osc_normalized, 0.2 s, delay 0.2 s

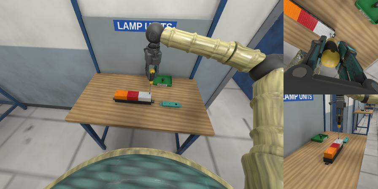R 675 4 256, 1 0 -100, 29 -96 0, 32. Camera 129 8 656, 68 7 -73, 10 -99 0

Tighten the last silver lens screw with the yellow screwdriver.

[-0.006, -0.001, 0.000, 0.002, -0.004, -0.599, 0.58]
